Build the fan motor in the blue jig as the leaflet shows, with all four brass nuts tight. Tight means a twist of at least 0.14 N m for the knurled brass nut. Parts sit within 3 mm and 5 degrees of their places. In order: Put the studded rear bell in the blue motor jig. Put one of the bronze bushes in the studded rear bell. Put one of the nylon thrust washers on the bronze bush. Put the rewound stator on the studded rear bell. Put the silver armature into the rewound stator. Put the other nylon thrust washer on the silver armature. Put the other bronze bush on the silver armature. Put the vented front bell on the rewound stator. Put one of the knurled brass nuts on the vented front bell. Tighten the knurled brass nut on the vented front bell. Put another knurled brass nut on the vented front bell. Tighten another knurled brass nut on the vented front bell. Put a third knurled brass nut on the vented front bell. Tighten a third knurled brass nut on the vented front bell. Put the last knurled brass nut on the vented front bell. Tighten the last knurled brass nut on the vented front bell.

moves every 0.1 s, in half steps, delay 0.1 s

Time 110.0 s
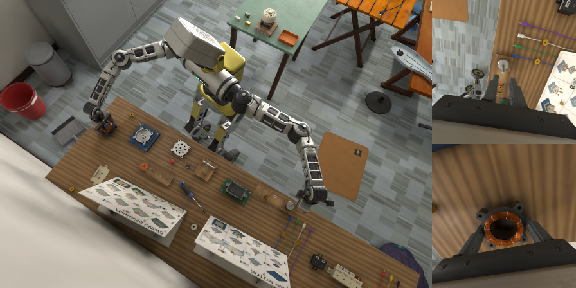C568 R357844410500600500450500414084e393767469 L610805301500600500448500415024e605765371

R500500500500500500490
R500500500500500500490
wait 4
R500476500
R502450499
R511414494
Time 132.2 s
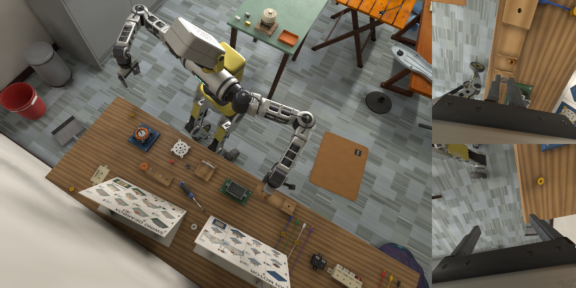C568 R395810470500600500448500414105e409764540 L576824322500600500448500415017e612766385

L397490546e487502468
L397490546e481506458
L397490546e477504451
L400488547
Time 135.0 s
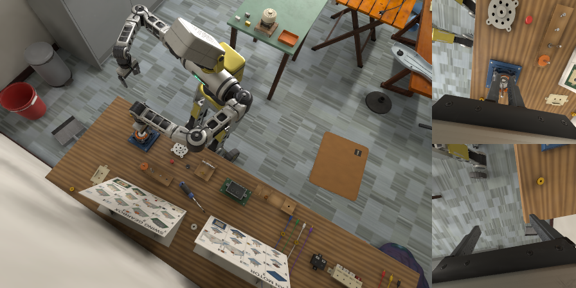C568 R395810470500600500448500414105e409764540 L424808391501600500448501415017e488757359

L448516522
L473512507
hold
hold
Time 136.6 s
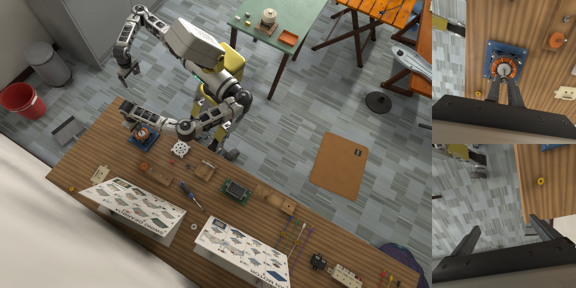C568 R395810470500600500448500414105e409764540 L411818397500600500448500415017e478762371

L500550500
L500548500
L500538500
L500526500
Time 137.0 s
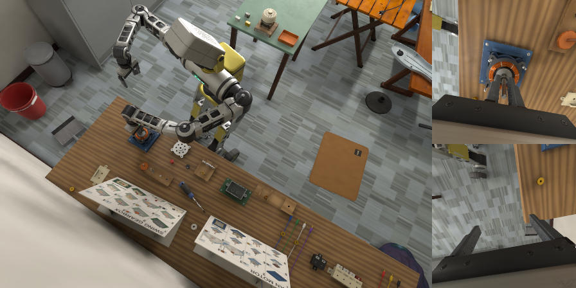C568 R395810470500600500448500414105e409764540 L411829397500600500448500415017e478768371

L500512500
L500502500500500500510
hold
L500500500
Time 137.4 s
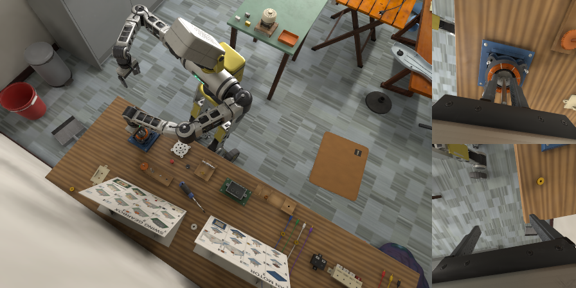C568 R395810470500600500448500414105e409764540 L411831397500600500448500415026e478769371

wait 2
L500476500
L500448500
L500418500
L508406497
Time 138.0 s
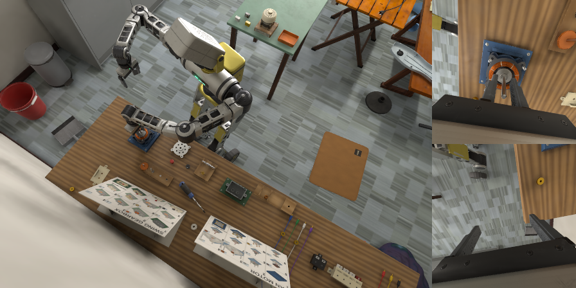C568 R395810470500600500448500414105e409764540 L411823397500600500448500415027e478764371

L535422484
L565452467
L588482455
L597502450
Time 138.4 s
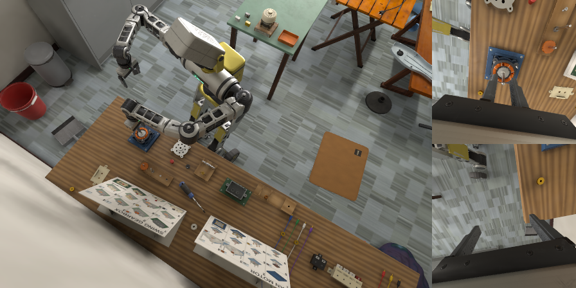C568 R395810470500600500448500414105e409764540 L418810394500600500448500415027e484758364

L600512451501500497500
L600514451
L601514451
L601514451
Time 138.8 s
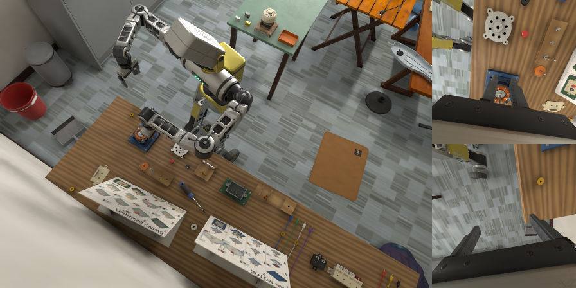C568 R395810470500600500448500414105e409764540 L438810383500600500448500415027e501759348

L601512451
L601512451
L601514451
L600514451
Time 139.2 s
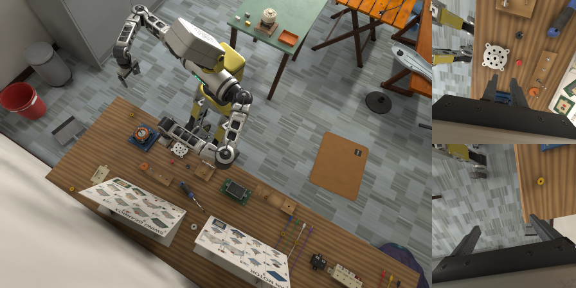C568 R395810470500600500448500414105e409764540 L463813372500600500448500415027e529761337

L600514451
L600512451
L601512451
L600512451
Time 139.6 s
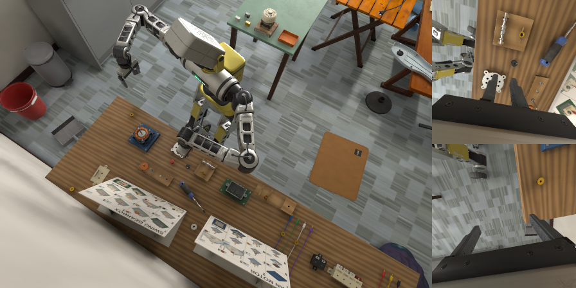C568 R395810470500600500448500414105e409764540 L481815362500600500448500415027e548763336

L600512451
L598510452
L598510452
L600512451
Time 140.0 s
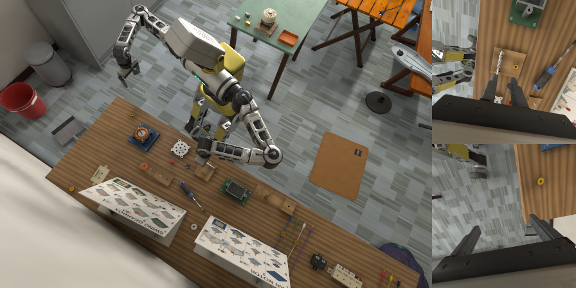C568 R395810470500600500448500414105e409764540 L502818352500600500448500415027e574765343

L600512451
L598510452
L597510450
Re501500502 L597510450e559504569
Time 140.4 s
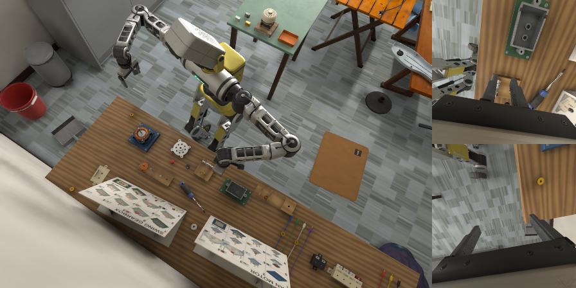C568 R395810470500600500448500414105e409764540 L524820342500600501448500415027e594765357

L600510451e549508564
L598510452e541504558
L600512451e532500550
L600512451e523498543
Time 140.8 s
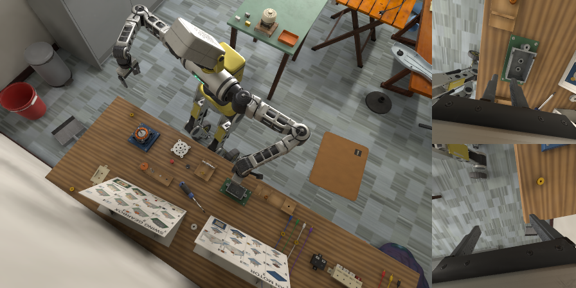C568 R395810470500600500448500414105e409764540 L545822331500600501448501415027e605766371

L598512452e519500536
L596516452e515498525
L592530454e510500516
L583544459e504500507
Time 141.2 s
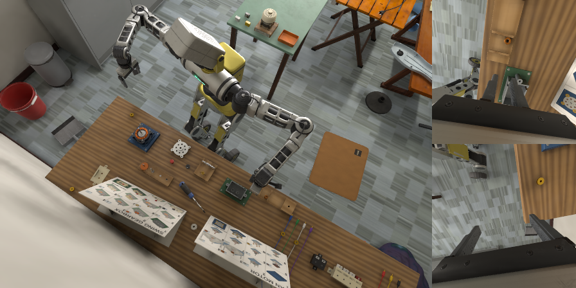C568 R395810470500600500448500414105e409764540 L566825321500600501448501415027e609765378

Re500500500 L561546469e500504500
L538538481
L518522490
hold
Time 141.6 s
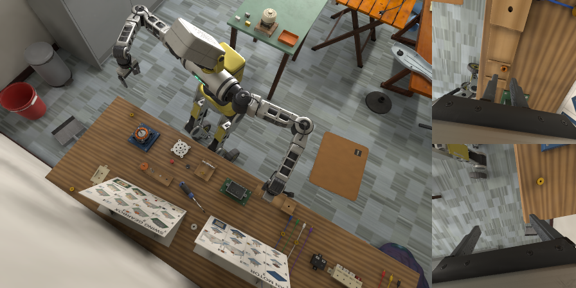C568 R395810470500600500448500414105e409764540 L580834314500600501448501415027e609766378

hold
hold
hold
L498518501
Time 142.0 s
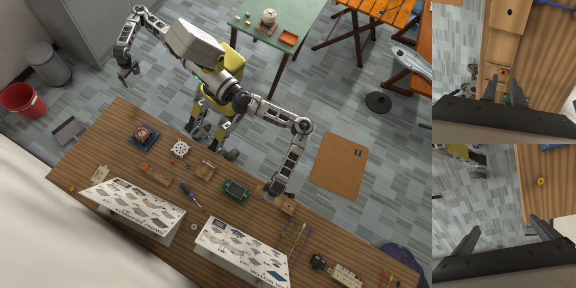C568 R395810470500600500448500414105e409764540 L580835314500600500448501415027e609766378

L499534503
L499538503
L500532500498500501500
L500526500
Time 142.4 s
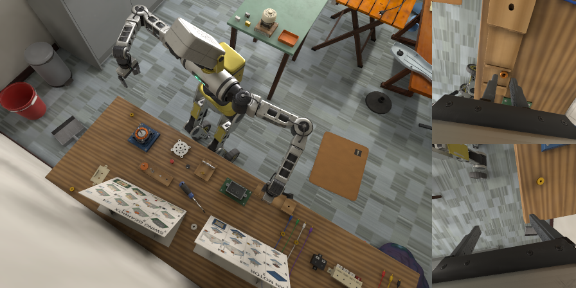C568 R395810470500600500448500414105e409764540 L580840314501600501448501415027e609766377

L500520500
L498512501
hold
L500500500
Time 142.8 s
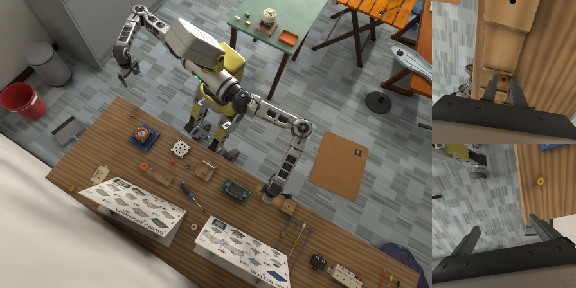C568 R395810470500600500448500414105e409764540 L580845314500600500448500415027e608766376

L502500499500500500473
hold
L500500500
hold
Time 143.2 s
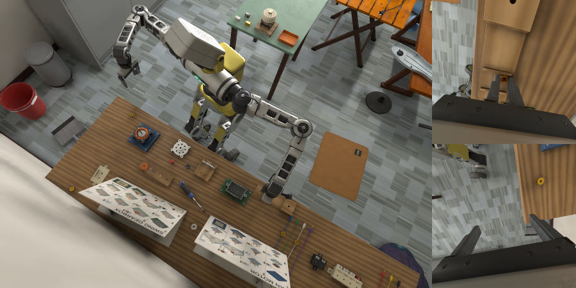C568 R395810470500600500448500414105e409764540 L580845314500600500448500415017e608766376

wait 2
L498476501
L494448502e508500516
L482422510e510500518
L465412516e506500513
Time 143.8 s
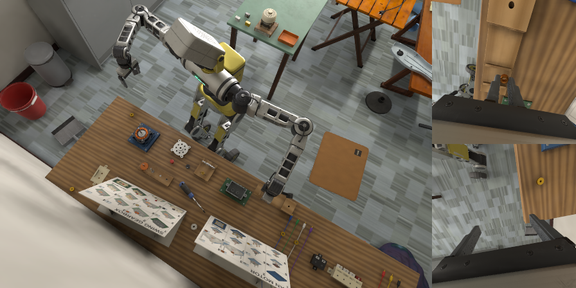C568 R395810470500600500448500414105e409764540 L579838315500600499448500415017e609766378

L442422528e503498503
L421442540e498500494
L408466546e492500484
L402480548e487500473
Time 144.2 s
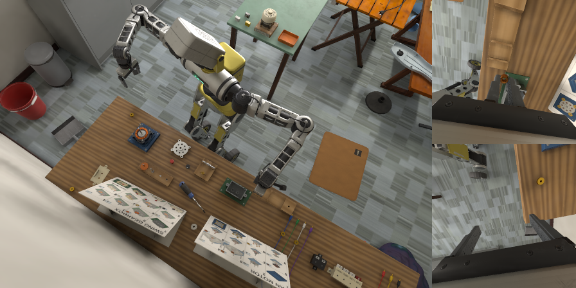C568 R395810470500600500448500414105e409764540 L566823321501600499448500415017e610766379

L399488549e481500462
L399488549
L400488549
L400490549
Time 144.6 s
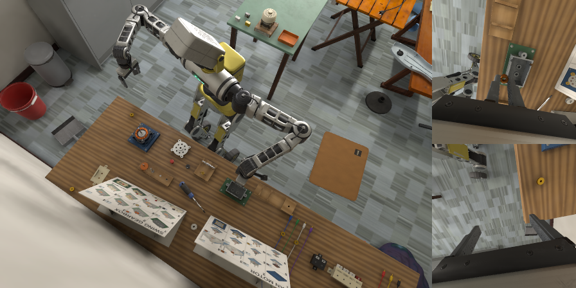C568 R395810470500600500448500414105e409764540 L544820332501600499448500415017e606765372

L399490549
L399488549
L400488549
L400488549
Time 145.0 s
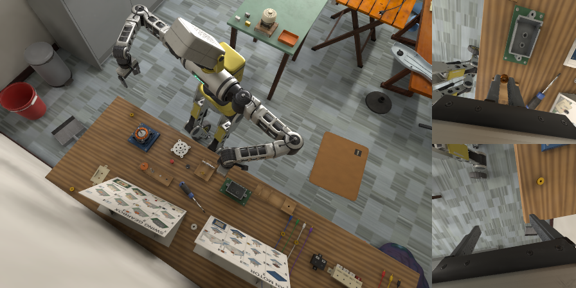C568 R395810470500600500448500414105e409764540 L523817342501600499448500415017e595765358

L400490549
Re500500500 L400490549e399492439
L400488549e389488447
L400486549e386488457
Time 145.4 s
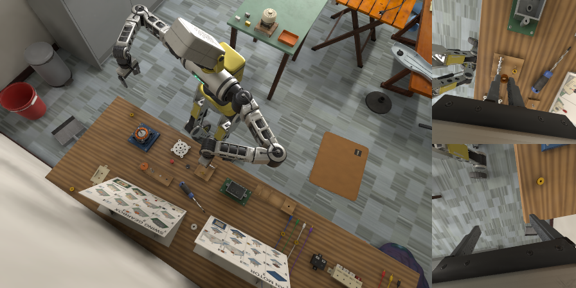C568 R395810470500600500448500414105e409764540 L502815353501600500448500415017e575764343

L401488551e379490467
L400488549e381490479
Re501504502 L400490549e380490490
L400488549e382492500
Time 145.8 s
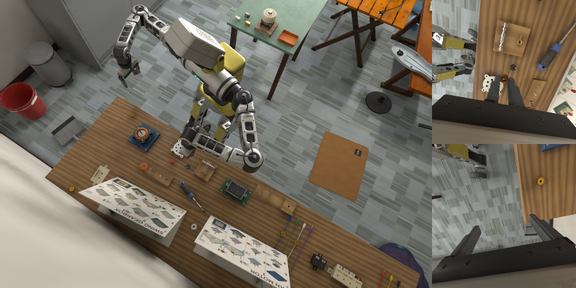C568 R395810470500600501448501414105e409765540 L478812364501600500448500415017e543762336

L399486549501500502500e385488510
L400490549e390494519
L400490549e395490527
L400490549
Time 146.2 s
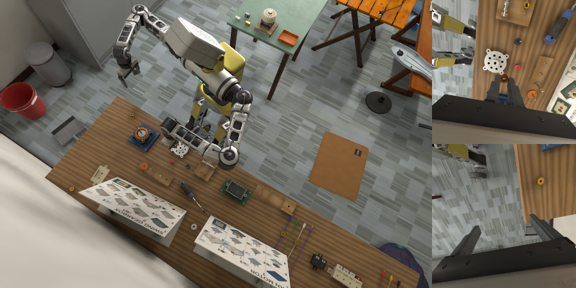C568 R395810470500600500448500414105e409764540 L459810374501600500448500415017e524760338

L400488547
L400486547
L400488547
L399490549
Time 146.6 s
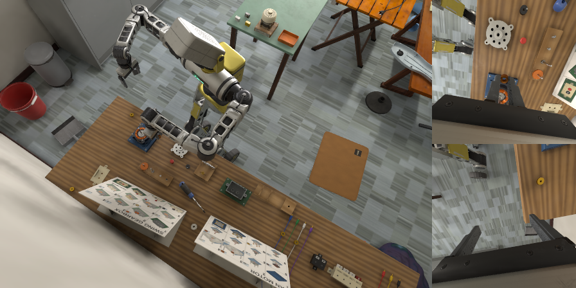C568 R395810470500600500448500414105e409764540 L435807385501600500448501415017e497757351

L400496547
L405504545
L425512534
L446516523
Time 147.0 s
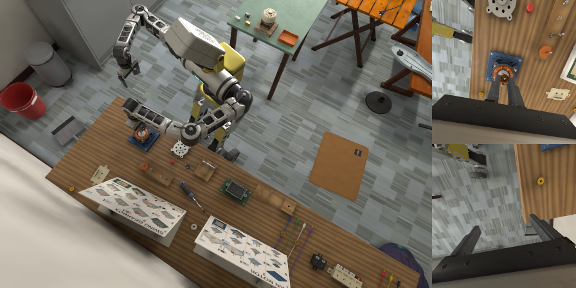C568 R395810470500600500448500414105e409764540 L417807394501600500448501415017e484757364

L474512509
L492506501
hold
hold
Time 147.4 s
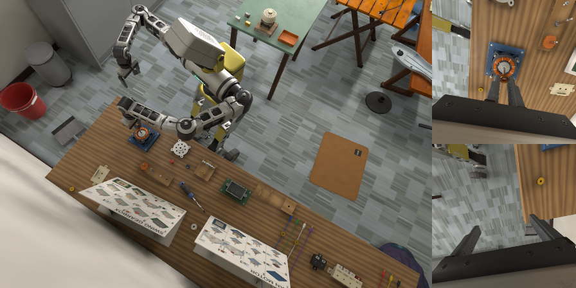C568 R395810470500600500448500414105e409764540 L412809397500600500448500415017e479758371

L496506501
L494512502
L494514502
L494512502
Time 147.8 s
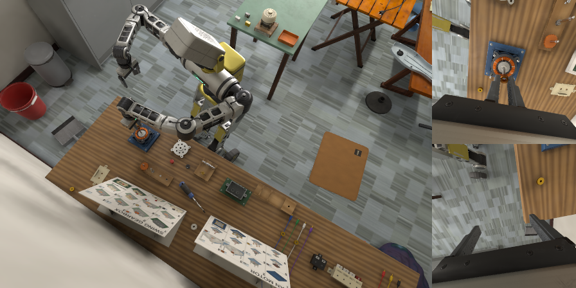C568 R395810470500600500448500414105e409764540 L411811397500600500448500415017e479759371

L496512501
L498510501
L500510500
L500512500
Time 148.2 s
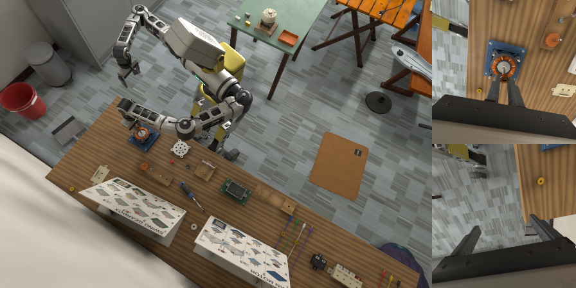C568 R395810470500600500448500414105e409764540 L411813397500600500448500415017e478760372

L500516500
L500522500
L500532500
L500542500
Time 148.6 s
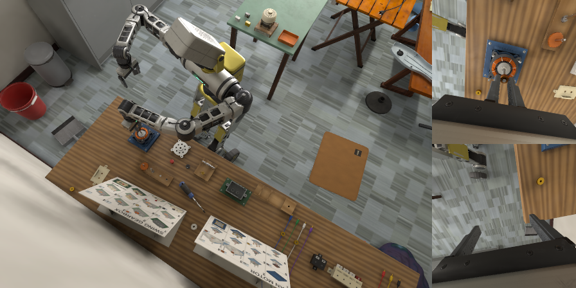C568 R395810470500600500448500414105e409764540 L411817397500600500448500415017e478762372

L500546500
L500542500
L500532500
L500522500
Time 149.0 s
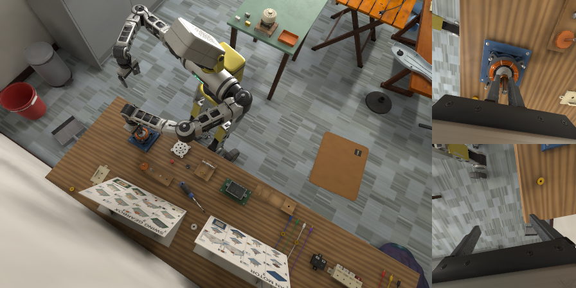C568 R395810470500600500448500414105e409764540 L411826397500600500448500415017e478767372

hold
L500504500500500500510
hold
hold
